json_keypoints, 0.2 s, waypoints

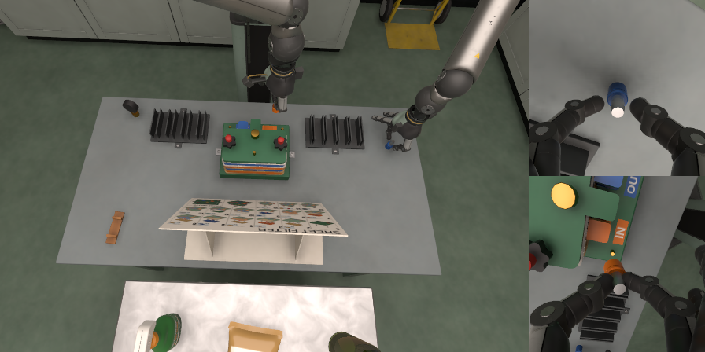R 362 63 210, -7 -3 -100, -95 -31 7, 4, tips 0 -11 143, 23 78 145, 0 11 147, -23 78 145. L 380 474 40, 0 0 -100, 93 37 0, 24, tips 0 22 145, 23 -103 129, 0 -20 146, -23 -102 130. Base. Camera 869 26 906, -37 1 -93, -3 100 3
{"right": {"points": [370.3, 66.0, 329.8, 373.7, 66.7, 209.3, 350.7, 59.2, 211.0], "thumb": [0.0, -10.7, 143.5], "index": [23.0, 77.8, 145.3], "middle": [0.0, 11.3, 146.9], "ring": [-23.0, 78.1, 144.6]}, "left": {"points": [379.9, 474.2, 160.0, 400.1, 482.5, 40.0, 359.5, 466.4, 40.0], "thumb": [0.0, 21.8, 144.5], "index": [23.0, -102.6, 129.0], "middle": [0.0, -19.6, 146.5], "ring": [-23.0, -102.1, 129.6]}, "base": [0.0, 0.0, 0.000]}

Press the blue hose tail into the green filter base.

{"right": {"points": [360.7, 101.2, 222.9, 360.0, 100.6, 102.5, 344.5, 88.2, 104.3], "thumb": [0.0, 14.3, 129.4], "index": [23.0, 77.4, 145.4], "middle": [0.0, -32.7, 112.9], "ring": [-23.0, 77.7, 144.8]}, "left": {"points": [380.0, 474.4, 159.9, 400.4, 482.3, 39.9, 359.5, 466.2, 39.9], "thumb": [0.0, 21.8, 144.4], "index": [23.0, -103.2, 128.2], "middle": [0.0, -20.0, 146.6], "ring": [-23.0, -103.0, 129.0]}, "base": [0.3, 0.5, 0.000]}
